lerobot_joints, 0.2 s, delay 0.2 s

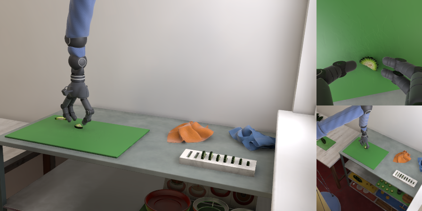R joints 1 113 -56 112 -32 4 80, 326 -789 39, 0 1 -100, 92 38 0, 57, tips 0 -40 166, 15 39 167, -15 39 167. Torso joints 861. Base. Camera -1106 -301 515, 82 -51 -26, -52 -85 5
{"j1.pos": 0.7, "j2.pos": 113.1, "j3.pos": -55.7, "j4.pos": 112.5, "j5.pos": -31.9, "j6.pos": 4.2, "j7.pos": 80.1, "grip.pos": 37, "thumb_x.pos": 0.0, "thumb_y.pos": -40.3, "thumb_z.pos": 165.5, "index_x.pos": 15.2, "index_y.pos": 39.1, "index_z.pos": 167.1, "middle_x.pos": -15.2, "middle_y.pos": 39.4, "middle_z.pos": 167.1, "t1.pos": 861.4, "forward.pos": 0.0, "left.pos": 0.0, "turn_left.pos": 0.0}

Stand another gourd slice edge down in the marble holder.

{"j1.pos": 0.5, "j2.pos": 111.5, "j3.pos": -55.6, "j4.pos": 111.6, "j5.pos": -32.2, "j6.pos": 3.5, "j7.pos": 81.8, "grip.pos": 35, "thumb_x.pos": 0.0, "thumb_y.pos": -37.3, "thumb_z.pos": 164.0, "index_x.pos": 15.2, "index_y.pos": 37.1, "index_z.pos": 166.6, "middle_x.pos": -15.2, "middle_y.pos": 37.4, "middle_z.pos": 166.6, "t1.pos": 861.4, "forward.pos": 0.0, "left.pos": -0.1, "turn_left.pos": 0.0}
